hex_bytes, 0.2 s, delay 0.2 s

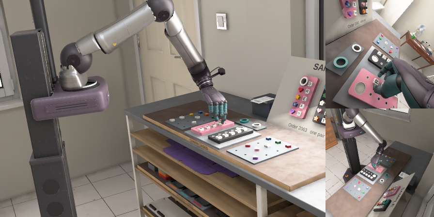R 170 572 1676, 0 100 0, 48 0 -88, 13, tips 15 27 125, 15 66 126, 7 43 74, -10 41 65, -21 40 58. Base. Camera 639, -3 29 96, 99 10 0

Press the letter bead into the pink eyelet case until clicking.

7FF7E97FA800800800DDE8008008008008008008008008008008008007FD7F280E800800800
